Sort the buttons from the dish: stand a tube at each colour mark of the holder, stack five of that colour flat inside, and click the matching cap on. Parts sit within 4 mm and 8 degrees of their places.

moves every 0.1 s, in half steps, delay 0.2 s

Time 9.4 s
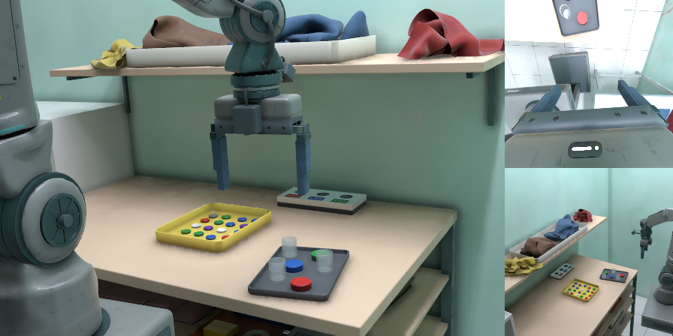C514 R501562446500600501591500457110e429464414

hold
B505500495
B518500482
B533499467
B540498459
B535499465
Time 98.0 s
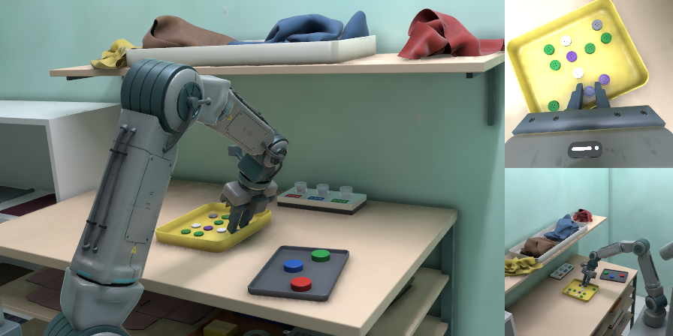C514 R488611556470586540580500560021e466528461

R555462548500534500500
R560470553500538500500
R561478555500542500500
R564484554500542500500
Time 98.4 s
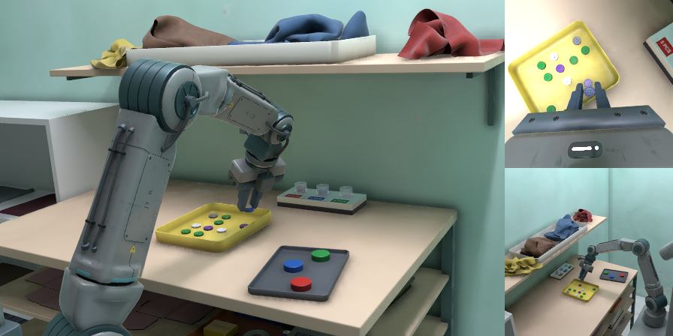C514 R497602563478587545590500544021e467530464

R561488555500540500500
R562494553500540500500
R562498553500542498500
R564498554500542498500
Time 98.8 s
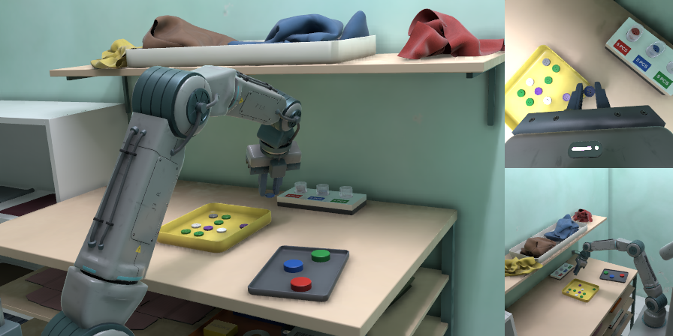C514 R509599574491587549599501517021e470534472

R562500553500540498500
R564504554500540500500
R562506551500540500500
R564508552500542500500
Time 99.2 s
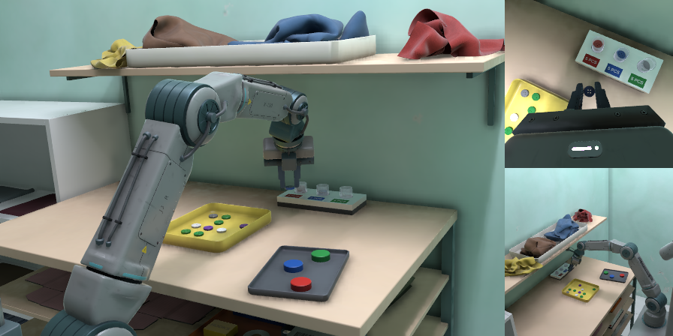C514 R522598585506587549599500488021e473541484

R564508552500542498500
R560510551500540498500
R549512543500532498500
R537512531500524498500
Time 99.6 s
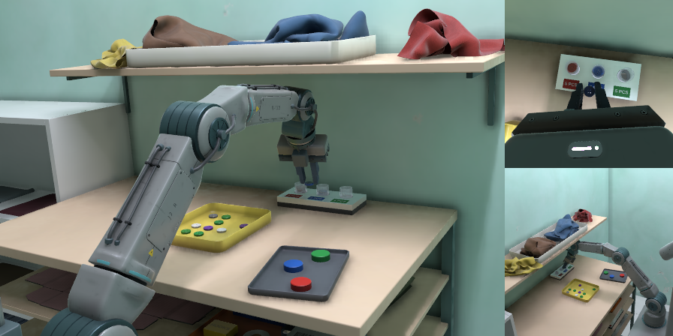C514 R535600596520587545592500460021e476554498

R520510516502514500500
R507510505
R502506498
hold
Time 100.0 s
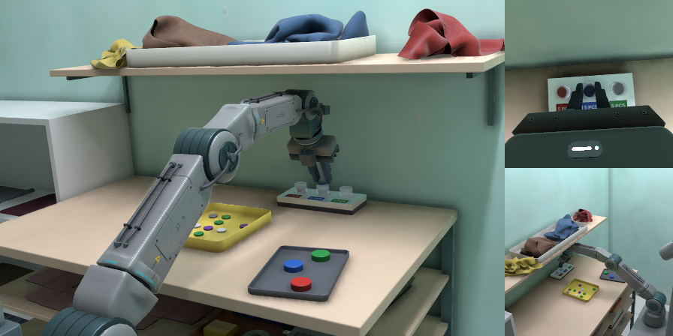C514 R541602601526587542585500447021e478561504

hold
R500500500500500498506
hold
hold
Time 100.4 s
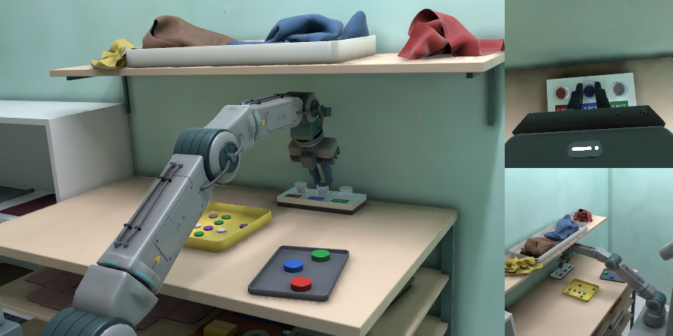C514 R541603601526587543585500447021e477561503

hold
hold
hold
R485482493500498500500
R466464486500496500500
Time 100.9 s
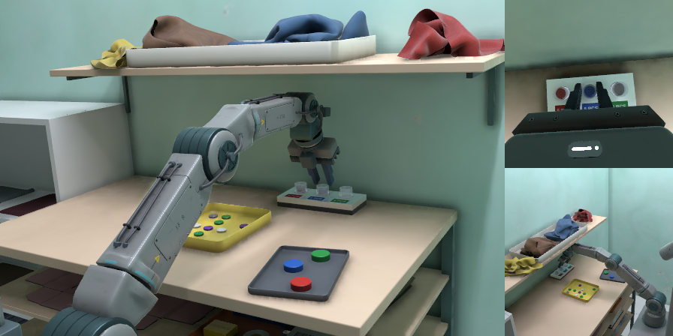C514 R541603601527586543585500447027e477561503

R436462473500492500500
R413480465500490500500
R396496458500488500500
R392504455500486500500
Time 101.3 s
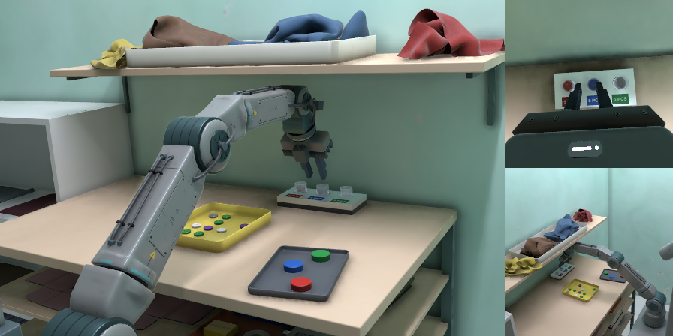C514 R533598597525586544587500450027e470548496

R391514453498486502500
R391518451498488502500
R389520452498488502500
R391520453498486500500
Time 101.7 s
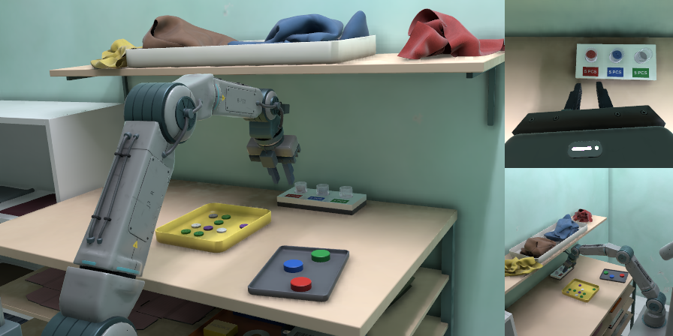C514 R511599588521586546591500458027e458534483

R391522453500486500500
R394522455500488500500
R413524463500490502500
R438524473498492502500
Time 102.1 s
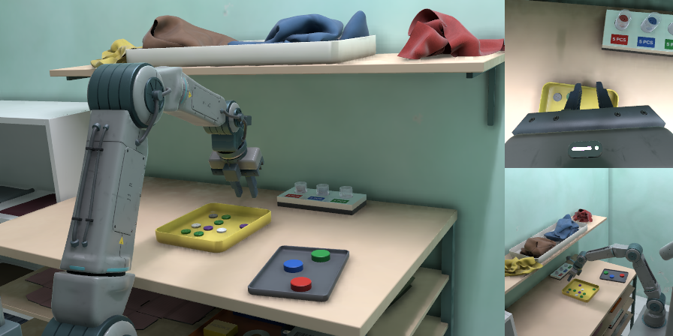C514 R488603579517586548594500466027e448527471

R466518484
hold
hold
hold
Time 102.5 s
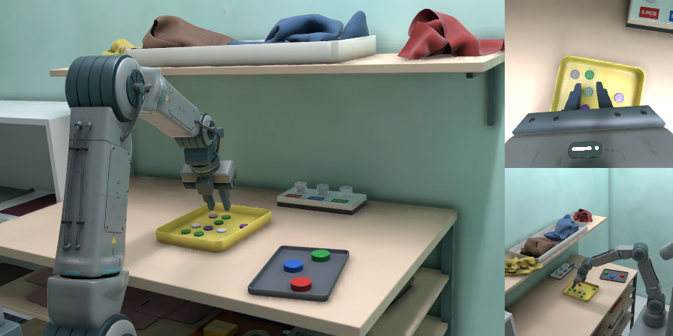C514 R477607574515587548596500471027e445525467

hold
R500520500
R500538500
R500538500
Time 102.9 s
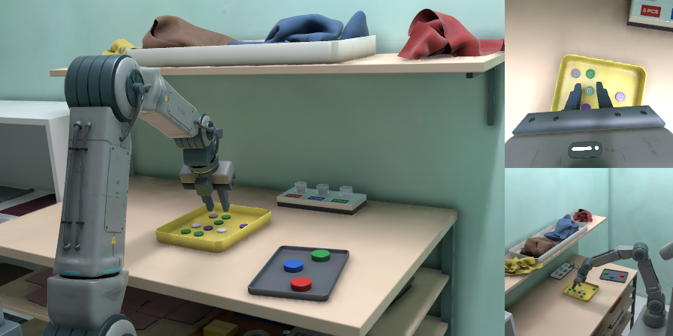C514 R477607574515587548596500471027e445526468

R500522500
R500510498
hold
hold
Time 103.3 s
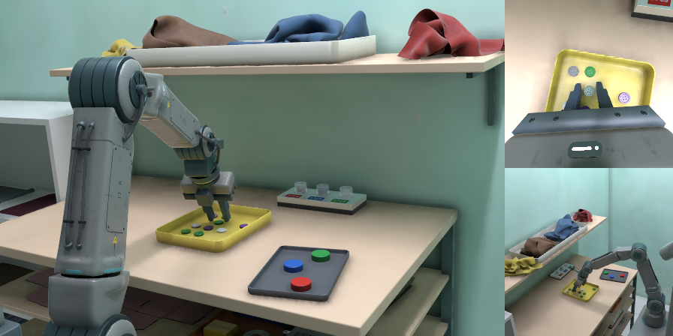C514 R477614574515587548596500471027e446526470

hold
R500500500500500500492
hold
hold
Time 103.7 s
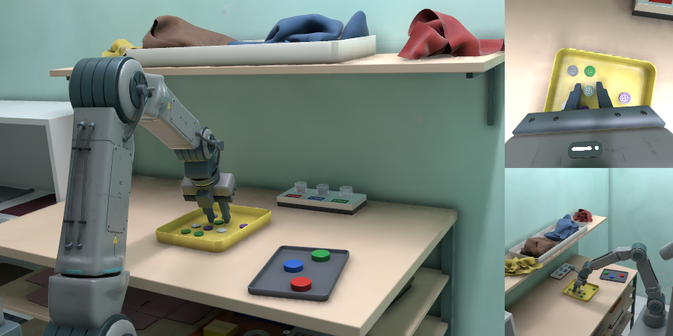C514 R477614574515587548596500471021e446526470

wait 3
R515472505500502500500
R535448510500504500500
R566440516500508500500
R590454522500512500500
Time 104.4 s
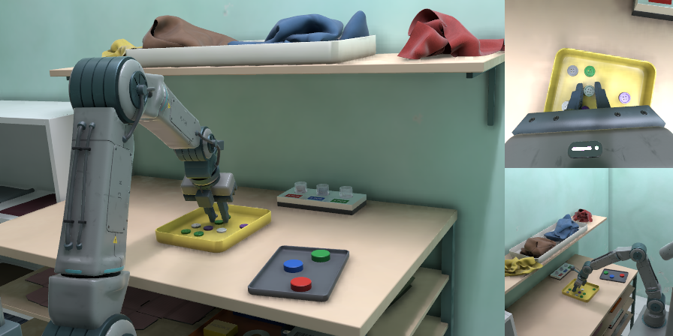C514 R479611575515587548595500470021e447526469

R605466526500514500500
R611474527500514500500
R613480528500514500500
R613486528502514500500
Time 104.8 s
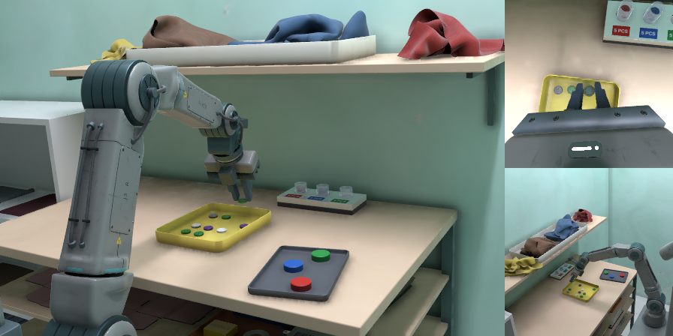C514 R497602579519587546593500462021e453530475

R611490527502514498500
R613496528500516498500
R613500528500516498500
R613502528500514500500
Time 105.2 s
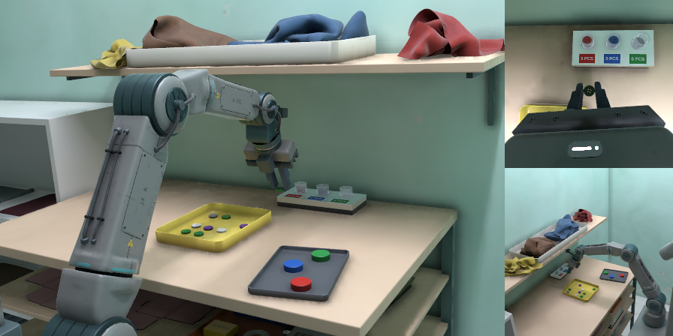C514 R520599584523587544588500453021e463538485

R613504526502514500500
R609508525502514500500
R592512522500512498500
R568514516500510498500
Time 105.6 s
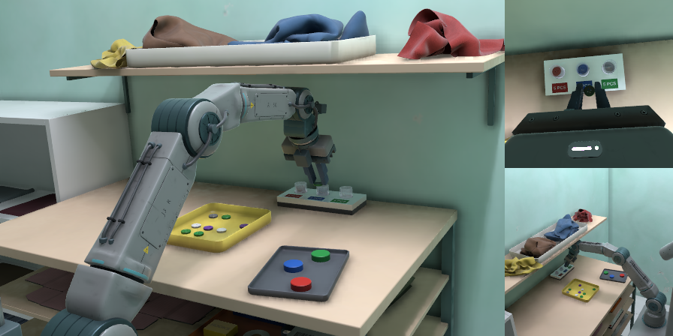C514 R543599590527587541583500444021e477553496

R535512510
R511510504
hold
R498502500
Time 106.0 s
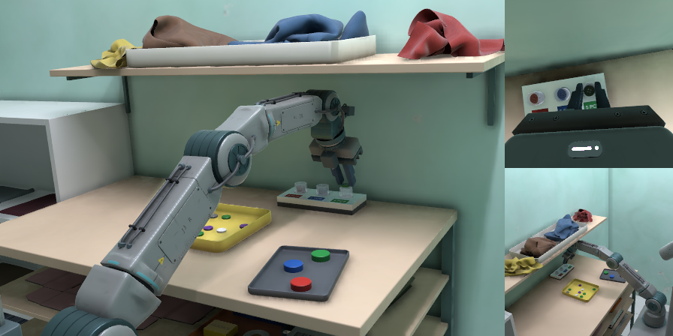C514 R555602592530587539580500440021e483563501

hold
hold
hold
R500500500500500500506
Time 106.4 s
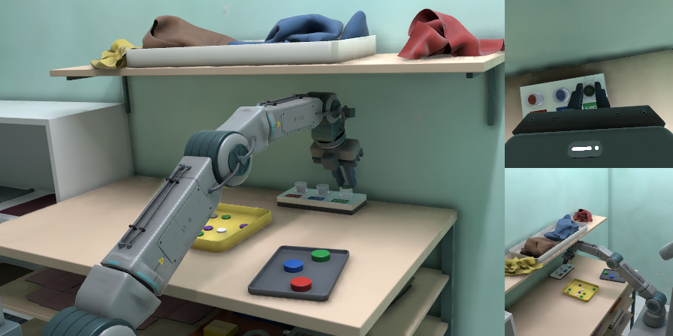C514 R555603592530587540580500440021e482562501

hold
hold
hold
hold
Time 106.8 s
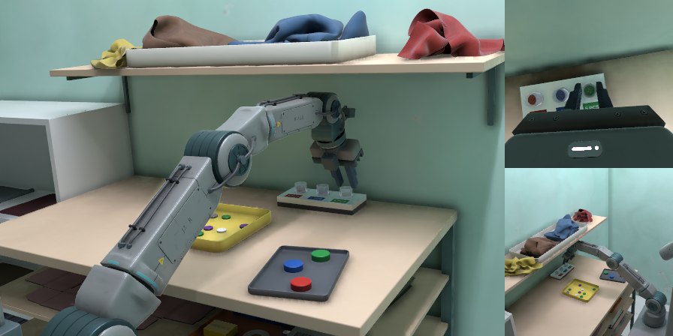C514 R555603592530587540580500440027e482562501

hold
R486480500
R468462496500502500500
R439458491500504500500
R417472488500506500500
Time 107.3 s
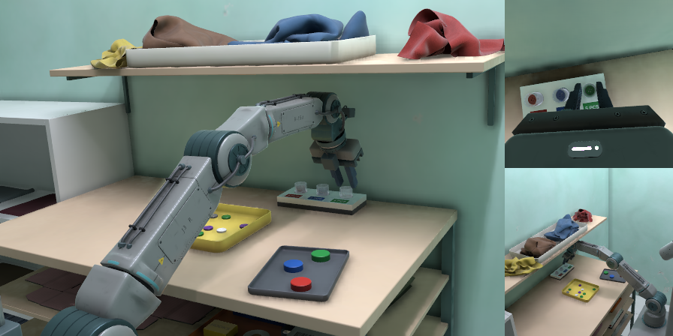C514 R553601592530587540580500440027e480559500

R401486487500506500500
R395494486500508500500
R395504484500508500500
R393508483498508500500
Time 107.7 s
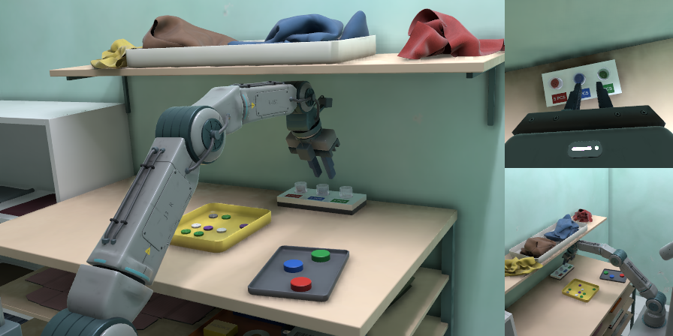C514 R536596590532586539577500437027e466545494

R395514484498508500500
R395520486500506500500
R395522484500506500500
R395522484500508500500
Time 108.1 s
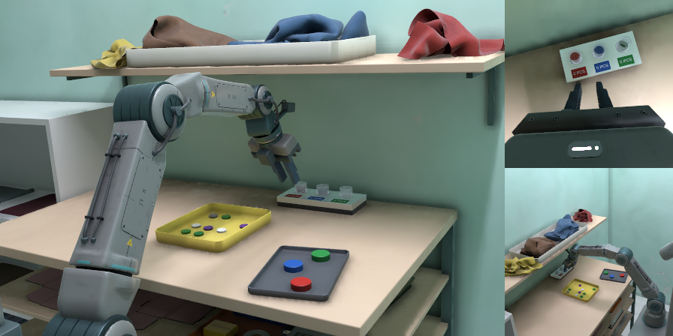C514 R514598587534586537573500432027e452536487

R395524486498508500500
R397526486498506502500
R415528487500506502500
R439526491
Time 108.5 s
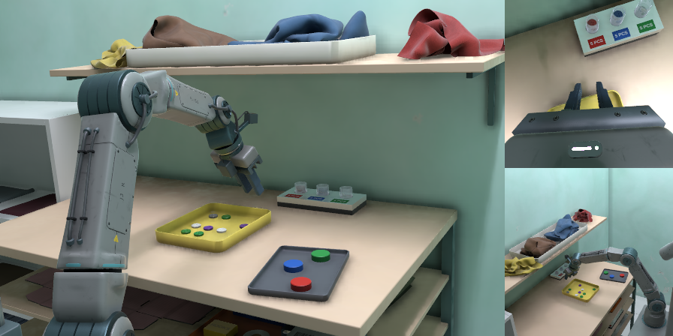C514 R493603584536586535570500429027e441532483

R468518495500502500500
hold
hold
hold
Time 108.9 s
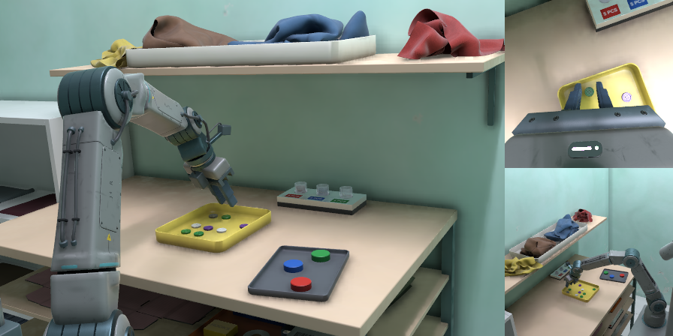C514 R482607582537586534568500427027e437531482

R500520500
R500538500
R500540500
R500522500
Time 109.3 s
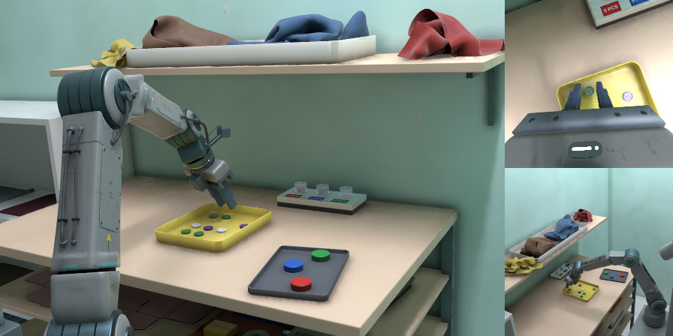C514 R482611582537587534568500427027e437532483

R500508500
hold
hold
hold
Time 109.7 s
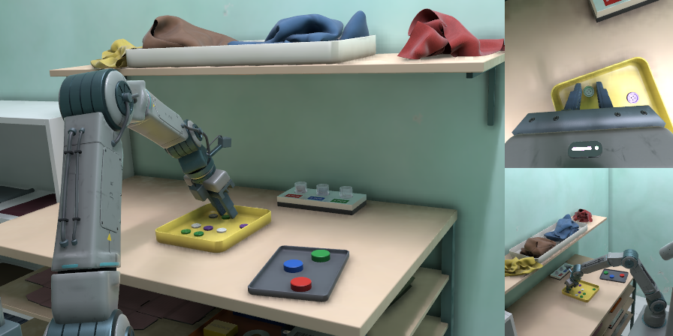C514 R482614583537587534568500427027e437532484

R500500500500500500492
hold
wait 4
R508472501
R520444503
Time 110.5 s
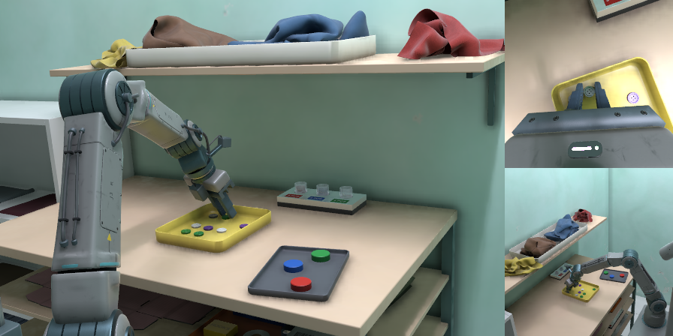C514 R482614583537587534568500427021e437532484

R548432506500498500500
R573446511500494500500
R597462513500492500500
R607470515500492500500
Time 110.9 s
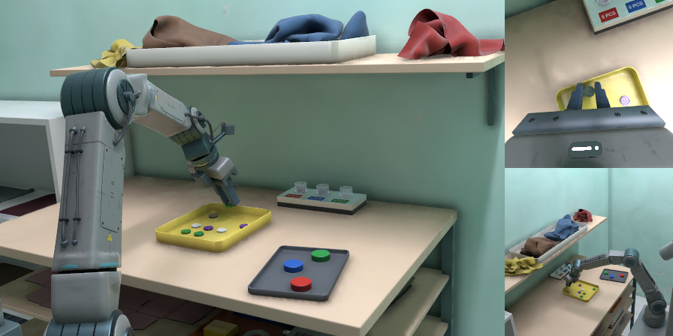C514 R488604584536587535569500428021e441532483

R611480515500494500500
R611488517500494500500
R609496517500492500500
R611500517502492500500
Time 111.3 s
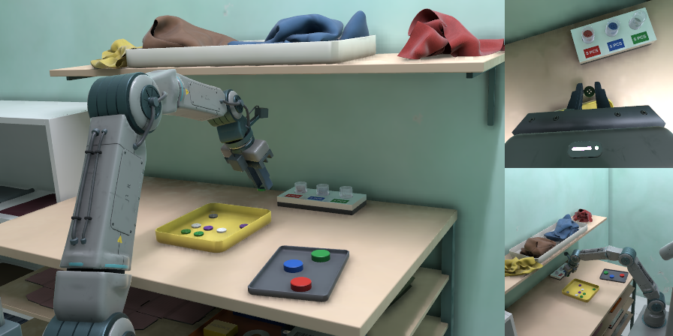C514 R510598586534587536573500431021e453537488

R611504515502492500500
R611506515500492500500
R611510515500492500500
R607512517502494500500
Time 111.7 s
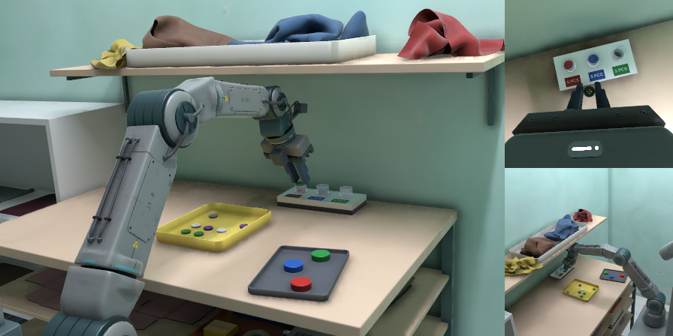C514 R532598589532587538577500436021e468546495

R589514511502496500500
R563514509502496498500
R533512506
R512510502
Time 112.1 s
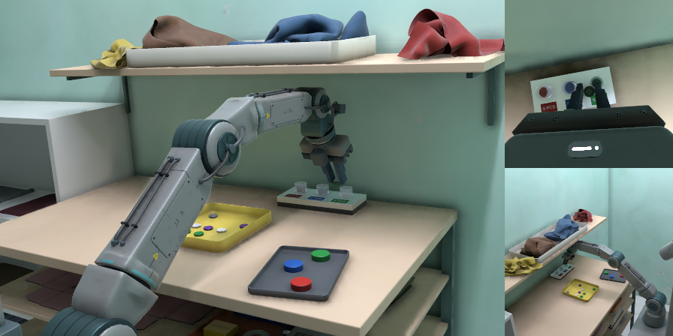C514 R552601592530587539579500439021e482561500

R500506502500500500500
hold
hold
hold
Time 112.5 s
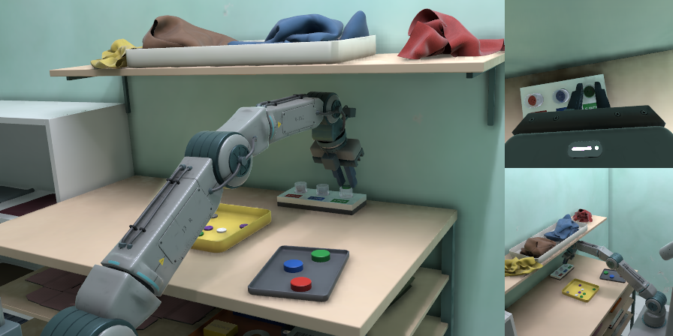C514 R555603593530587540580500440021e483563501

R500500500500500500506
hold
hold
hold
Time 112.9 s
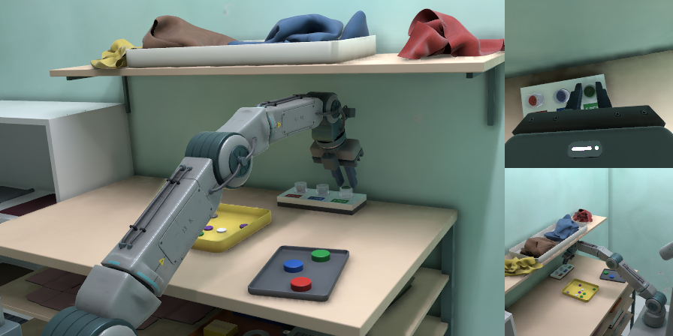C514 R555603593530587540580500440027e483563501

hold
hold
R485480493500498500500
R468462488500496500500
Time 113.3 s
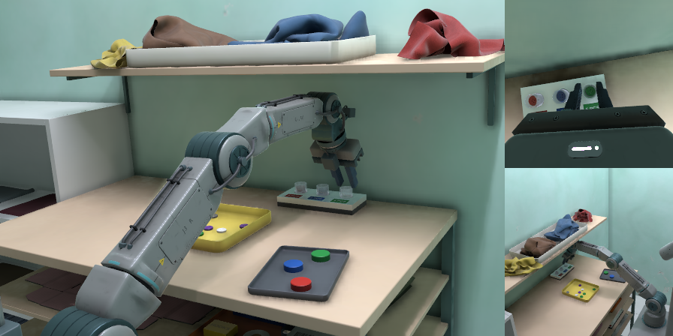C514 R555603593530587540580500440027e483563501

R438456481500492500500
R415472475500488500500
R398484468500486500500
R393490463500486500500
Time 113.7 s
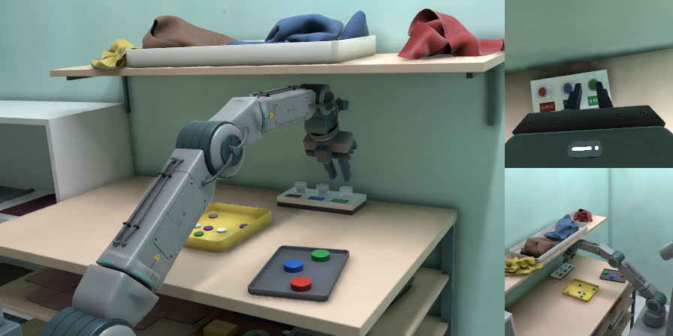C514 R546597590529587541582500443027e475550495

R395500463498486500500
R392504465498486500500
R392506465500486502500
R392508465500486502500
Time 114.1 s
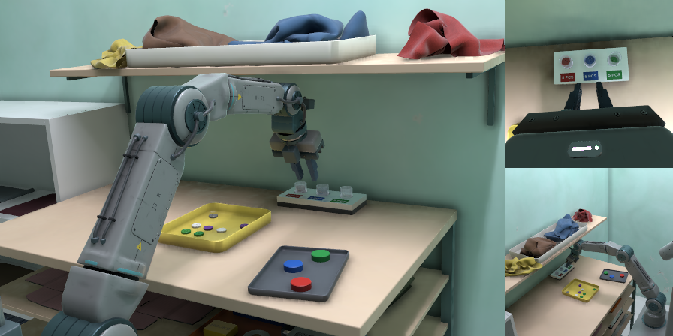C514 R525595583525586544587499451027e462536482

R392510465498486500500
R392514465498486500500
R392514465500486502500
R395516463500486502500
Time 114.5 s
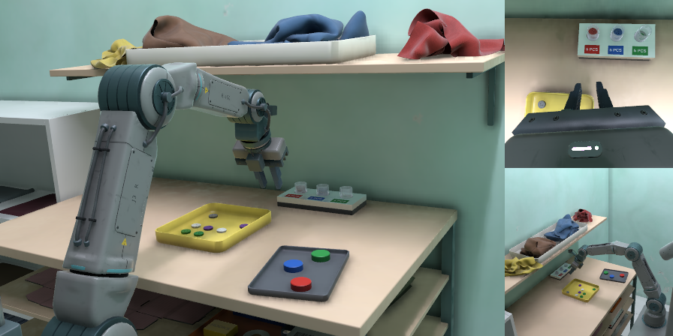C514 R503597576521586546592499460027e452528471

R394518465500486500500
R392520465498486500500
R394520465498486500500
R396522466500486502500
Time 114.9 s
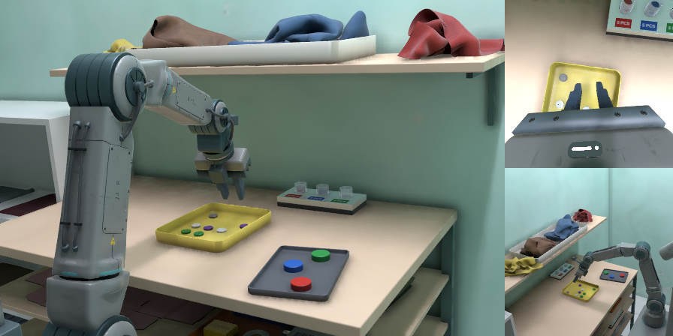C514 R481601569516586548595500469027e444523461

R414526471500488502500
R439526479500490500500
R467518490
hold
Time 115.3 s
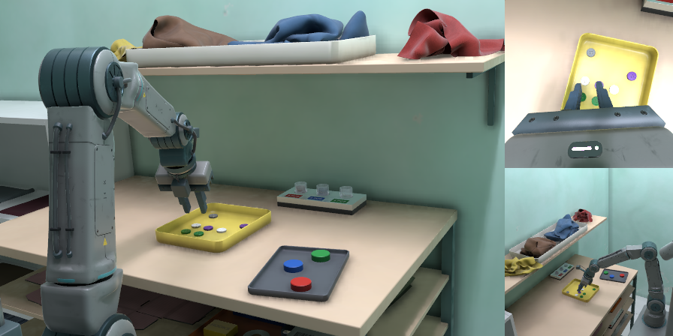C514 R462606563511587549597500478027e440522455

hold
hold
hold
R500522498
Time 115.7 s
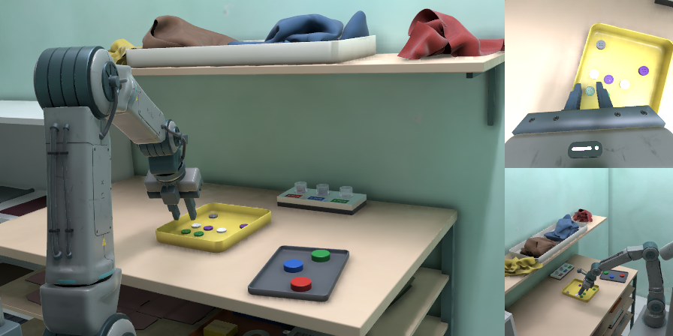C514 R459607562511586549598500479027e439522454

R500540498
R500540500
R500522500
hold
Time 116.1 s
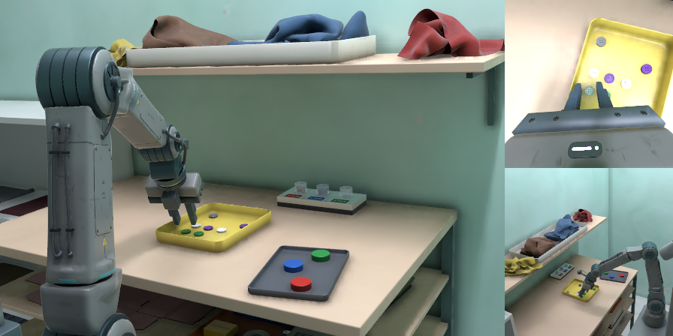C514 R459612562511587549598500479027e440522457

hold
hold
R502500500500500500492
hold
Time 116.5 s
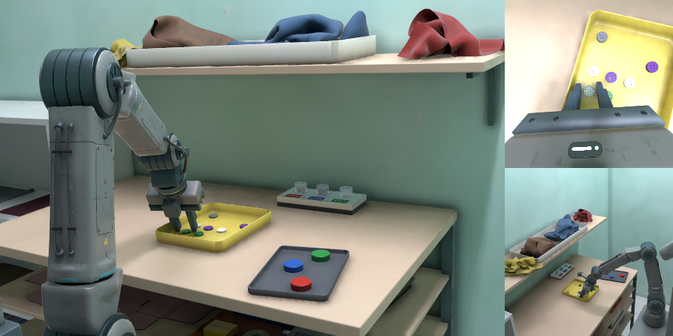C514 R459614562511586549598500479027e440522457

R500500500
hold
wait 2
R515474505500502500500
R534448512500504500500
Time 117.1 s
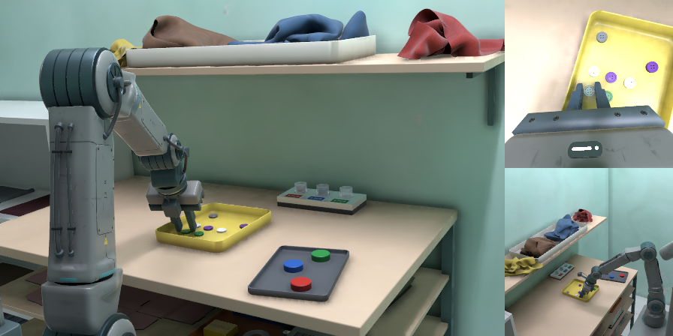C514 R459614562511586549598500479022e440522457

R561440521500508500500
R582454529500512500500
R600466534500514502500
R606472533500514500500
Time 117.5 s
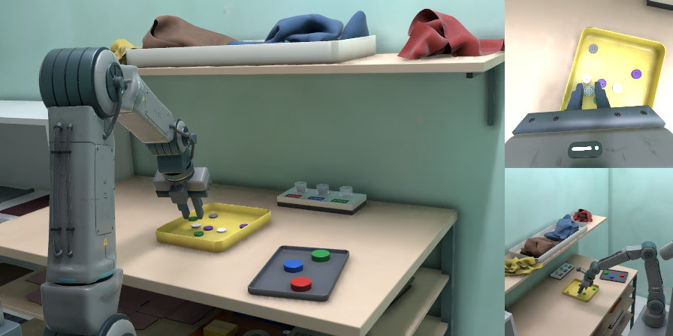C514 R468605565513586549597500475022e442522458

R608478535500514500500
R606484535500514500500
R608490535500514500500
R606492535500514498500
